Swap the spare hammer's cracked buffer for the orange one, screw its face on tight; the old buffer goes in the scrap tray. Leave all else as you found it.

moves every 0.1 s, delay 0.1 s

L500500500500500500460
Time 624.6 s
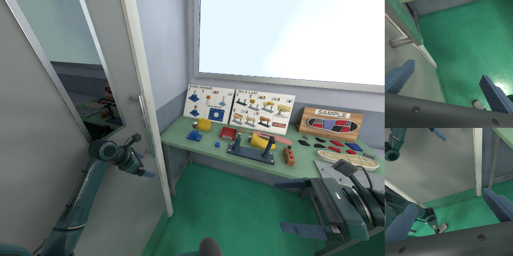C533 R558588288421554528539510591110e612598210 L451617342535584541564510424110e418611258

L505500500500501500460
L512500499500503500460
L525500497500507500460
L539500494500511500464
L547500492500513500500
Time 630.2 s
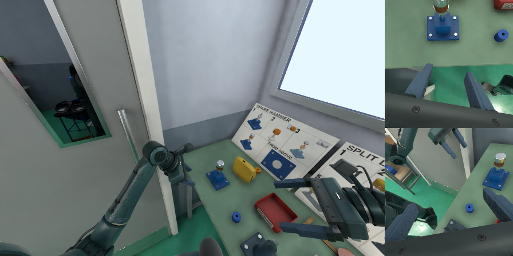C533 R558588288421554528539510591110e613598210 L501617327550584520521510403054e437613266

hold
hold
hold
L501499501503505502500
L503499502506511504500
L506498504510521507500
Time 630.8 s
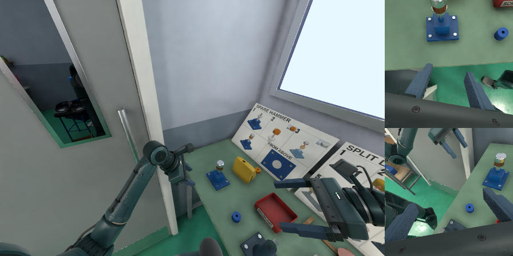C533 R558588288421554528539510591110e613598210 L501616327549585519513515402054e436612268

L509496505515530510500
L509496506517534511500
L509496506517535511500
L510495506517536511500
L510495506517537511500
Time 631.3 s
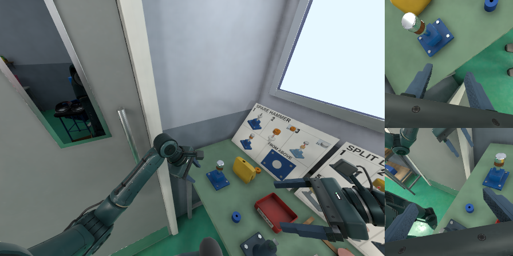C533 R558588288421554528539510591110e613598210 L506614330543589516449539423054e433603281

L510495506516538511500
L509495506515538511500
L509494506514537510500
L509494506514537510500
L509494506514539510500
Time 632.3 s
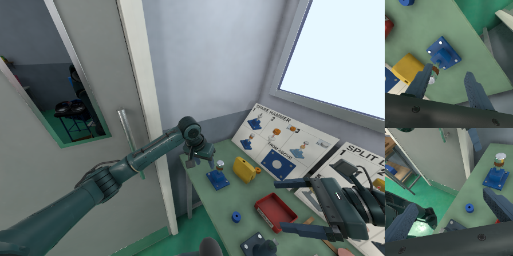C533 R558588288421554528539510591110e613598210 L516609337529595511419518555054e437584299

L510495506510540509500
L510495506509541508500
L509495505508541508500
L509495506508540508500
L510495506507541508500
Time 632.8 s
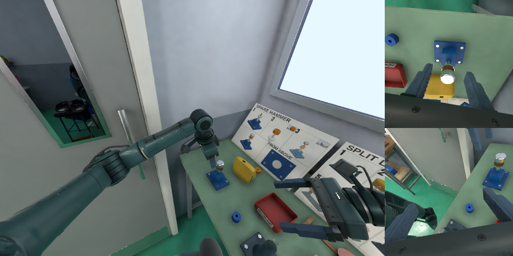C533 R558588288421554528539510591110e613598210 L521606340521597508479497598054e443573305

L510495506507542507500
L510496506506542507500
L509496506505541507500
L509496506504540506500
L510497506504541506500
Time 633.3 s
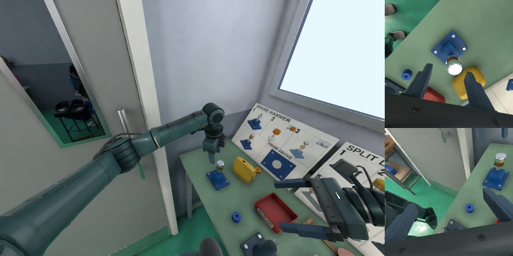C533 R558588288421554528539510591110e613598210 L526604344513599504554489583054e452564308

L511498506504542506500
L511499507503542506500
L510501507502542505500
L510502506501542505500
L509503505501541505500
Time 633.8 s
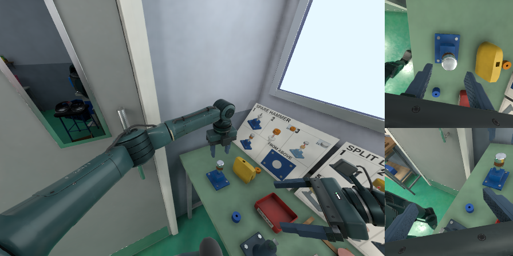C533 R558588288421554528539510591110e613598210 L532604347506600501598494519054e464557308

L509503505501538504500
L506503504500528503500
L504502503500518502500
L502501502500509501500
hold
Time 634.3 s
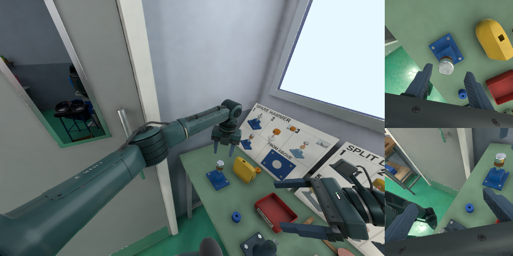C533 R558588288421554528539510591110e613598210 L535605350500600500594500466054e475553305

hold
L498506497501499499496
L497513494e489507505
L496520492500500500500
L495523492
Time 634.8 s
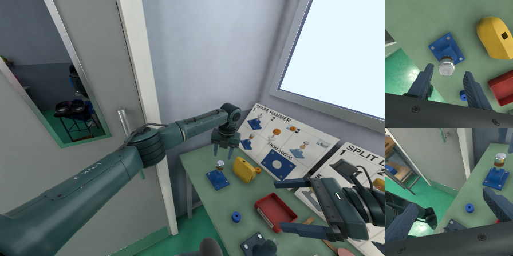C534 R558588288421554528539510591110e613598210 L535609348500600501594500467050e473554306

L497522495
L499518498
L500514499
L500510500500500500472
hold
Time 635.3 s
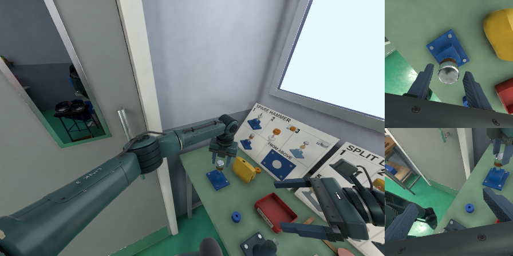C533 R558588288421554528539510591110e613598210 L533619346500600500594500467044e470561305

hold
L500500500500499500500
L500500500500497500500
L500500500500487499500
L500500500500476499500
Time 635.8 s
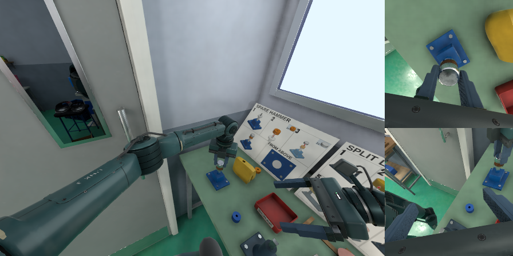C533 R558588288421554528539510591110e613598210 L533620346500600500596500470033e470561305

L500500500500463500500
L500500500500453499500
L500500500500449499500
L500499500500449499500e500501500
L500499500500449499500
